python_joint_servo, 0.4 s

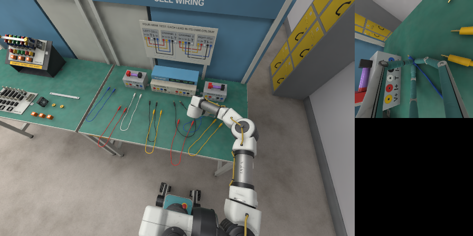R joints 101 7 -124 64 -124 80 116, 784 -167 12, 55 -59 -59, -40 43 -81, 6, tips 0 -10 198, 9 3 198, -9 3 199. Torso joints 279. Base. Camera 127 9 986, 47 10 -88, 20 -98 0
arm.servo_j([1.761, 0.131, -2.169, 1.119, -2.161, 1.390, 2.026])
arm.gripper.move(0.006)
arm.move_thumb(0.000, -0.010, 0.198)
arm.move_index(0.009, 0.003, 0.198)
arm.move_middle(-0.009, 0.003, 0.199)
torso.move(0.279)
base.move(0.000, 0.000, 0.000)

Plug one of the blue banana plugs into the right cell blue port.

arm.servo_j([1.767, 0.133, -2.168, 1.125, -2.159, 1.393, 2.026])
arm.gripper.move(0.000)
arm.move_thumb(0.000, -0.008, 0.198)
arm.move_index(0.006, 0.004, 0.198)
arm.move_middle(-0.005, 0.003, 0.198)
